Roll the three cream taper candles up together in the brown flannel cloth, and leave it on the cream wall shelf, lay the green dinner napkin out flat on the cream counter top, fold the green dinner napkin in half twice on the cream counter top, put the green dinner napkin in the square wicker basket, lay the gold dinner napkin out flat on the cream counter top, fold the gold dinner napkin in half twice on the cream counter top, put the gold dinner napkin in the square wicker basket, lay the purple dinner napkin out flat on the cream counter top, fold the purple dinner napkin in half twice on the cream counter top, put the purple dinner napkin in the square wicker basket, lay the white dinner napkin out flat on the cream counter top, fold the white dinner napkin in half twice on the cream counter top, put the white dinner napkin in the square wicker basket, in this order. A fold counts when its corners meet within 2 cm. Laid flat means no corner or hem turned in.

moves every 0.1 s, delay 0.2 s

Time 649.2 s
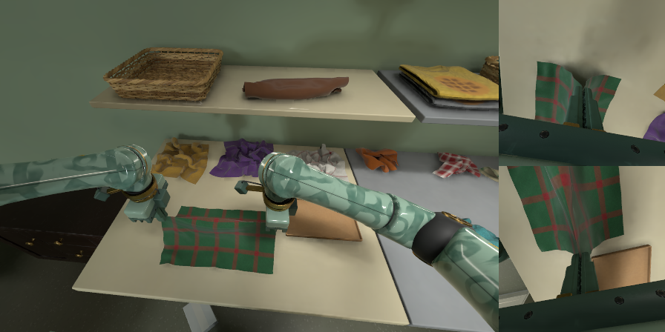C546 R513626315501600505509495599002e578585285 L435626321501600504509496599002e374557284 E506546

R500479510503501500500 L501480511503501500500
R500483511503501500500 L501483513504501500500
R501485514504500499500 L501485516505500499500
R501487518506500499500 L501486519506500499500
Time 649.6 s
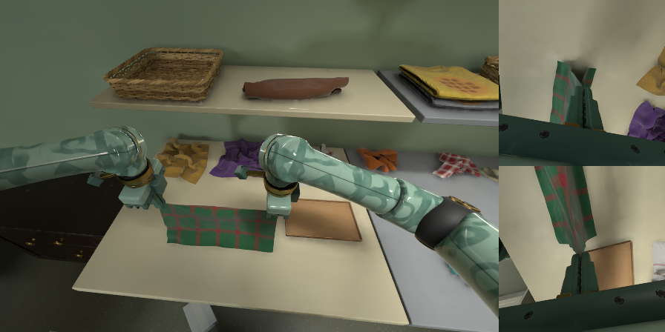C546 R513616319501600509510491599002e578579289 L435617326501600509510491599002e373554284 E506546

R501488523506500500500e495498503 L501488523506500500500
R501489527507500500500e493500502 L502489526507500500500
R502491527507500499500e493500502 L502490527507500499500
R502491525507500499500e494500502 L502491525507500499500
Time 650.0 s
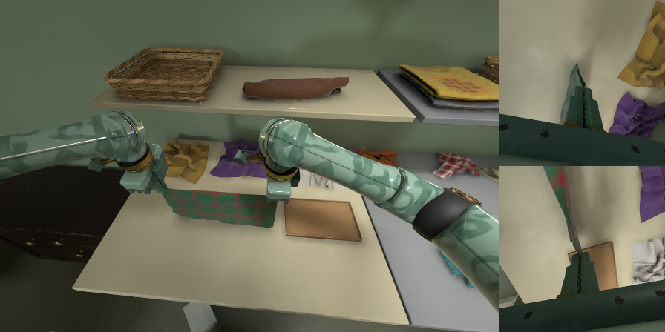C546 R514611328501599517510483598002e577576291 L436612335502599517510483598002e374552286 E506546

R501493519506500500500 L502493519506500500500
R501496513505500500500 L501495513505500500500
R501498507 L500497506
hold
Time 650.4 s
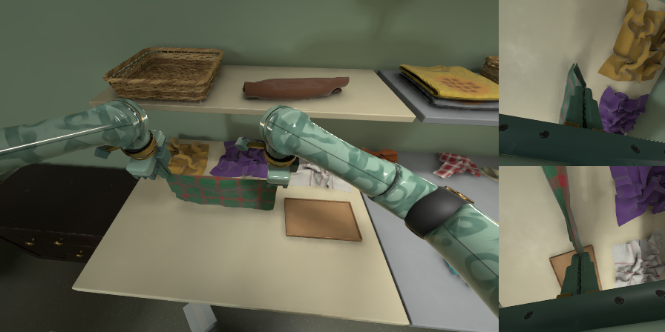C546 R514607338502597525510474596002e574575292 L437608344502597526510474596002e377552289 E506546

hold
hold
hold
hold
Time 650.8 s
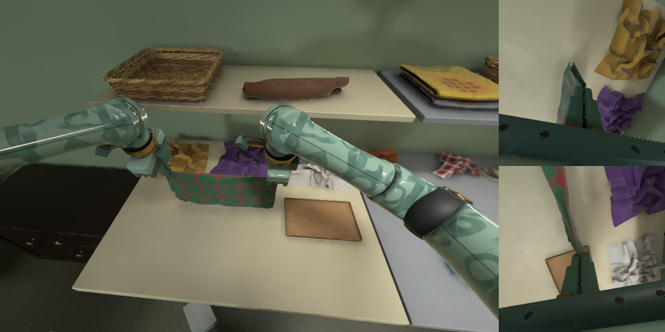C546 R514607339503596527510473596002e574576292 L437608345503596527510473596002e377552289 E506546

hold
hold
hold
hold
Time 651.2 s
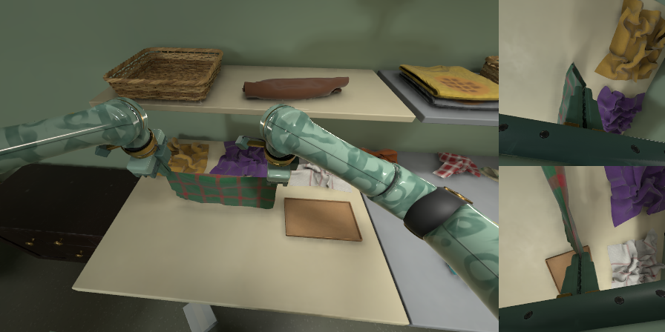C546 R514607339502596527510473596002e574576292 L437608345503596527510473596002e377552289 E506546

hold
hold
hold
R500500504502500500500 L501500505502500500500
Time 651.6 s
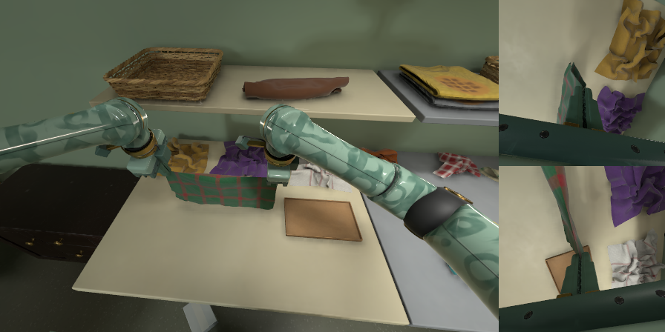C546 R514607339502596527510473596002e574576292 L437608345503596527510473596002e377552289 E506546

R501501509503500500500 L501501510503500500500
R501502515504500499500 L502503515504500499500
R501503518505500499500 L502503518505500499500
R501504516505500500500 L501504516505500500500
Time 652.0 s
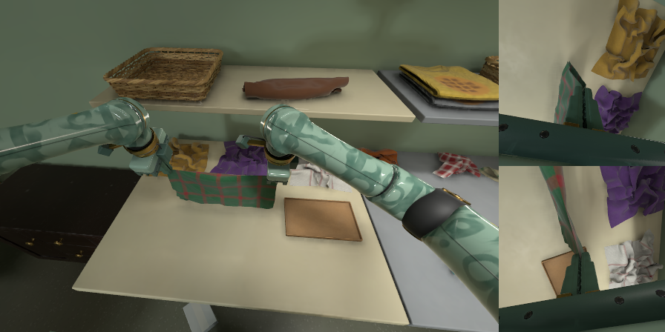C546 R515608342503595530510470595002e573576292 L437608348503595530510470595002e377552290 E506546

R502505512504500500500 L501504512504500500500
R501506506503500500500 L501505506503500500500
R500507502502500500500 L500507501
R500508499 L500508498501500499500
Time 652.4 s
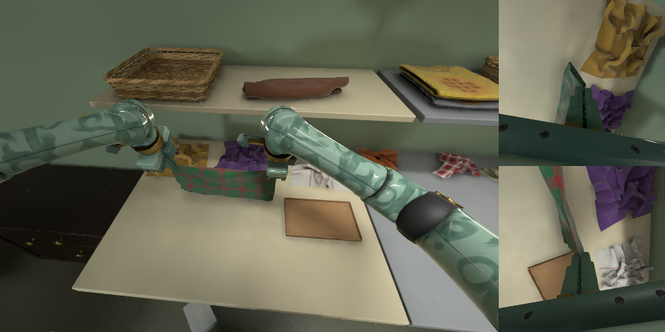C546 R515610348504594535509465593002e571578291 L438610355503594535510465593002e379555291 E506546

R500508498501500500500 L500508498501500499500
R500508498 L500508498501500500500e499500499
R500507497501500500500 L500508497
R500506495 L500506496501500500500
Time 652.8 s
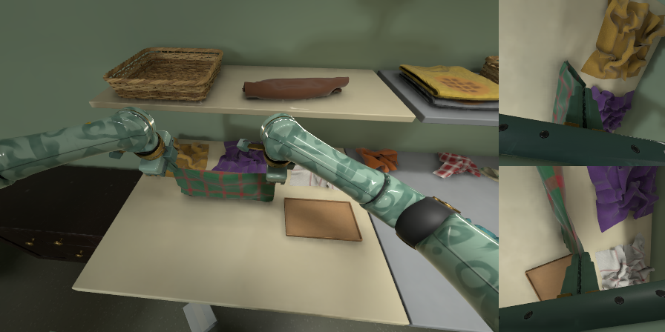C546 R515613348504593537509463593002e572580290 L438614355504593537509463593002e379556291 E506546

R500505493 L499505494
R499504490 L499504490
R499503487e502507494 L499503487
R499503485 L499503485
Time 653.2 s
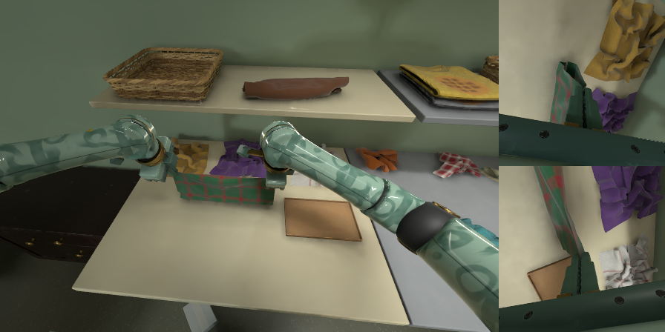C546 R515616346504593537509463592002e572582289 L437617353504593537509462592002e378557290 E506546

R499503484 L499503484
R499504484 L499504483
R499505484 L498505484
R499507485 L498507486
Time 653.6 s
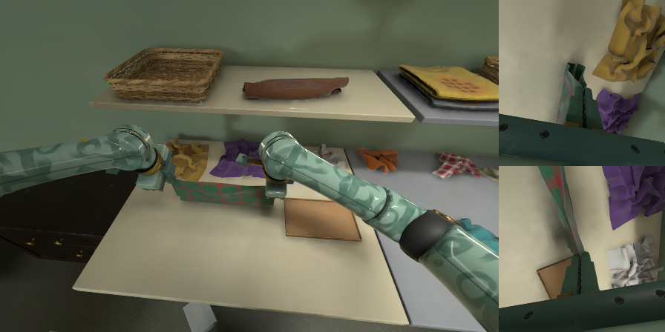C546 R514618340504593537509462592002e574585287 L437619346504593538509462592002e376557287 E506546

R499508486 L499509486
R498511486 L499511486
R498513486501500500500 L499512486
R499514486 L499514486501500500500
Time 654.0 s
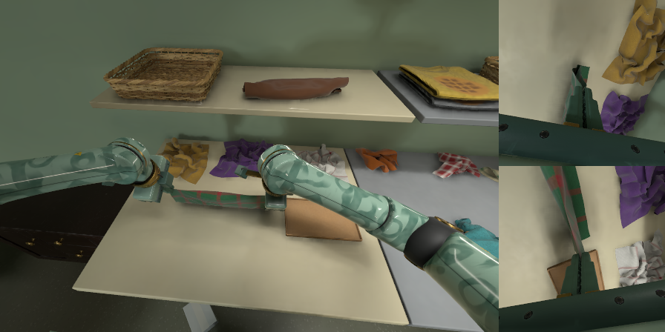C546 R514621334504593537509462592002e575588284 L436622340504593537509462592002e373558284 E506546

R499514486 L499515486
R499514486 L499515485
R499515486501500500500 L499515486501500500500
R499515486 L499515486
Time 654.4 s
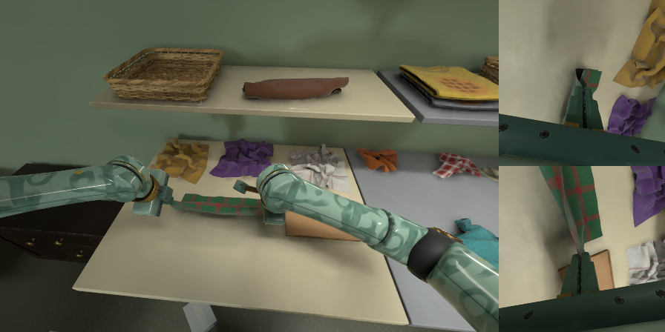C546 R513628328504592538509462592002e576592281 L436629334504592538509462592002e372560281 E506546

R499515486501500500500 L499515486501500500500
R499515486501500500500 L498515487
R499515486501500500500 L499515487501500500500
R499515487501500500500 L499515487502500500500
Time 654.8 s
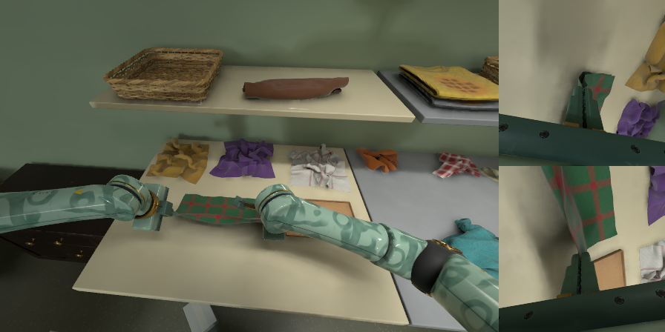C546 R513634322504592540509460591002e577596277 L435635328504592539509460591002e371563278 E506546

R499514487501500500500 L499515486
R499513487502500500500 L499513487501500499500
R499511487 L499511488501500499500
R499509487501500500500 L499509487502500500500
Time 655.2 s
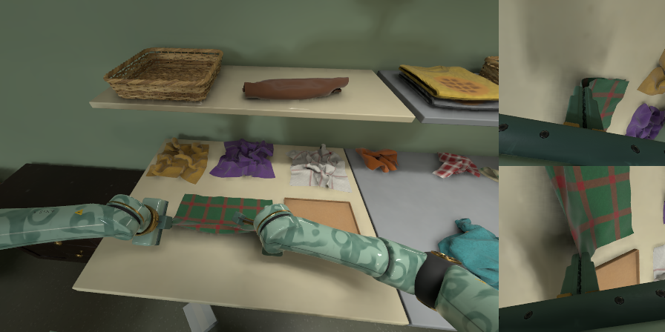C546 R512641316504591541509459591002e578599273 L434642322504591541509459591002e370565275 E506546

R499508486501500500500 L499508486
R499508485501500500500 L499508485501500500500
R499508485502500500500 L498508485501500500500
R499507487 L499507486502500500500
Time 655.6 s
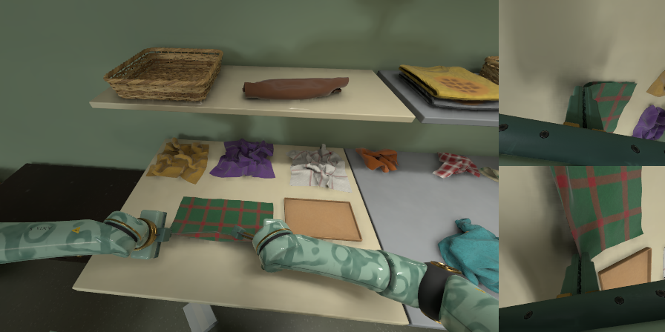C546 R512645310504590543509457590002e578602269 L434646317504590543509457590002e369567273 E506546

R499505488501500500500 L499505488
R499503491 L499504491501500500500
R500502494501500500500 L500502494
L500501497
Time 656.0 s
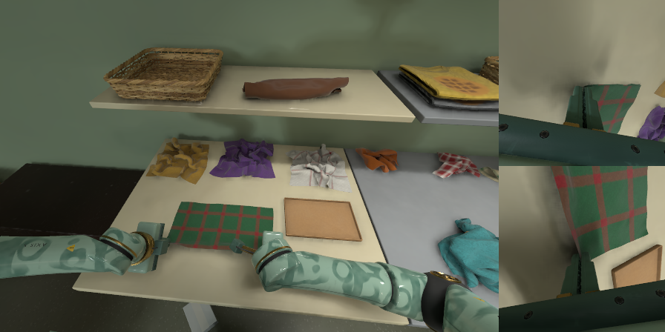C546 R511648305504589544509455589002e579604266 L433649311504589545509455589002e368568270 E506546

R500501499
hold
hold
R500499499500500500508 L500500500500500500510
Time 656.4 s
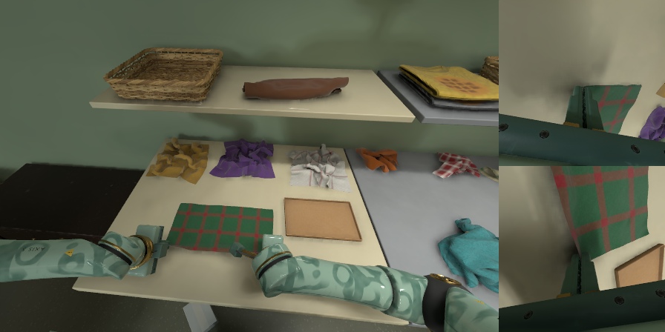C546 R511649304504589545509455589002e579605265 L433649310504589545509455589002e368569269 E506546

L500499500500500500508
R500499500
hold
R500499500500500500509 L500499500501500500510
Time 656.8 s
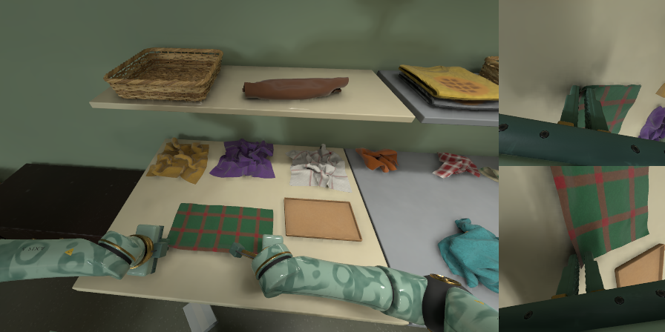C546 R511649304504589545509455589010e579605265 L433649310504589545509455589010e368569269 E506546

R500498500
R500497500500500500510 L500499497499500500510
R500497499 L500498497
R500496499500500500504 L500498496499500500504
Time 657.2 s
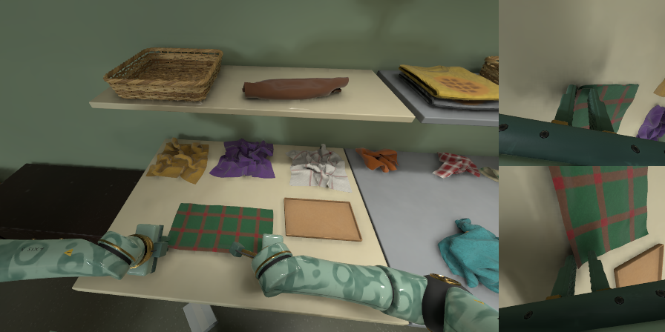C546 R511648304504589545509455589029e579605265 L433648311504588546509453588028e368569269 E506546

R500493500498500500500 L500494498497500500500
R500490500495500500503 L500490499495500500503
R500486500493500500500 L500486500493500500500
R500482500491500501500 L500482500491500501503
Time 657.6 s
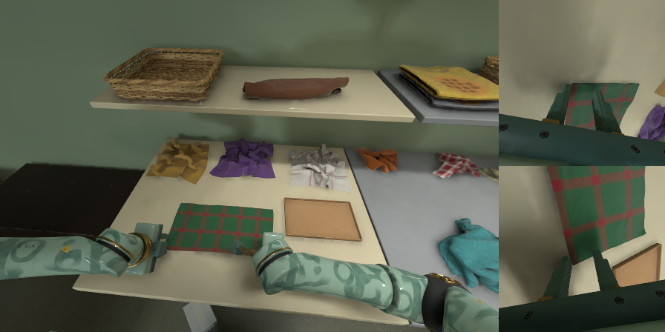C546 R511646304504590543509457590036e578605265 L433647310504590543509457590036e368568269 E506546

R500480501490500501500 L500480500490500501500
R501480501490500501505 L500480500490500501503
R500483500489500501500 L500483501489500501500
R500487500489501501500 L501487501489501502500
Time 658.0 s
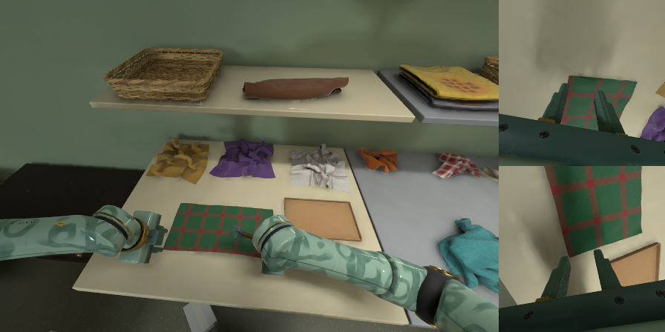C546 R511638304503595530510469595041e577603268 L433639310503595531509469595042e367563271 E506546

R499493500492506501500 L503492504491505502500
R497497500496511501500 L505496506494511502500e506496513
R493499500498514502500 L509497511496515502500
R490499501499516503500 L513497515497517502500
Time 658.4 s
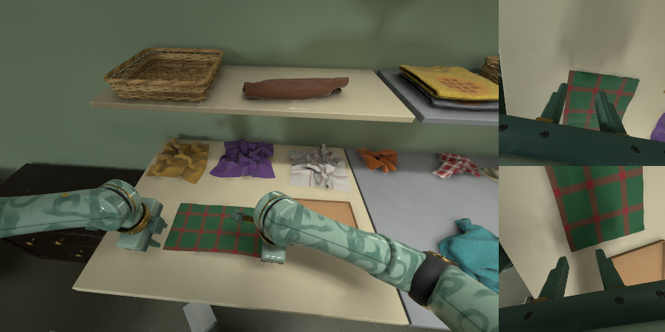C546 R510634304502598517516482597041e576600273 L434634311502599517515483597042e368561275 E506546

R487499501499518503500 L517498519497517502500
R485499501499518503500 L520498521497518502500
R483499502500518503500 L522498522497519503500
R482499501500519503500e483501504 L522498521497519503500
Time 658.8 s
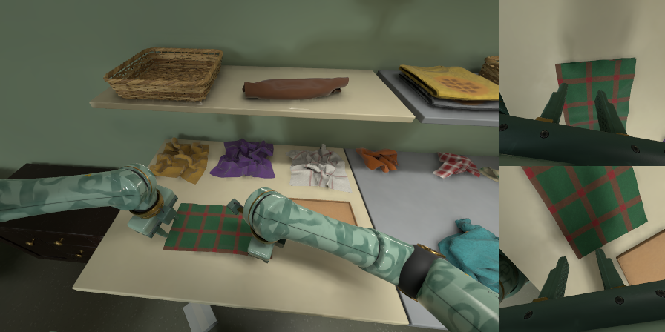C546 R506633305502599515540485590041e572598276 L440634318503599511540489591042e374561283 E506546

R482499501499519503500e482501503 L522499519497518502500
R482499501499518504500 L520499517497518502500
R484499501500517503500 L519499515498518502500
R485500500501517503500 L517500512499517501500
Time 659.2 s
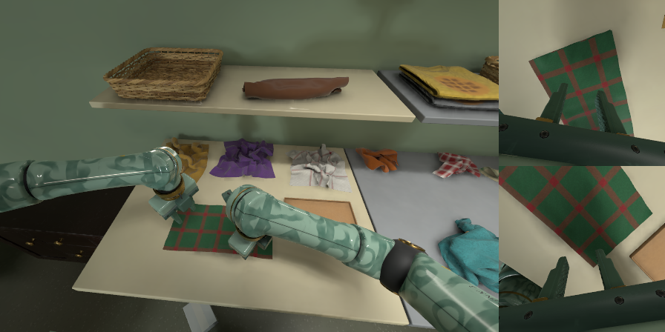C546 R498633306502599514565488575041e564598278 L450633327501600505564496577042e384563293 E506546

R483501501501517503500 L517501510500517500500
R482502501501517503500 L517502510500518500500
R482503501501518503500 L518504509500518500500
R482504500501518503500e482504495 L518505509500518500500
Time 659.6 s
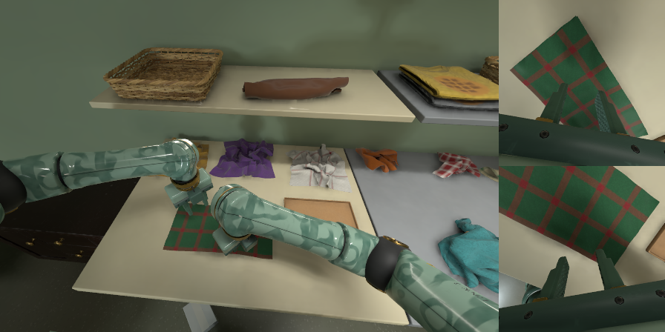C546 R491634306501599514582491556041e558597280 L457634332501600503582498557042e393564300 E506546

R481504500501518503500 L518505508500519501500
R481504500501518503500 L517504508500518501500
R482505500501517503500 L516505508500517500500
R484505500502517503500 L515505507500517500500
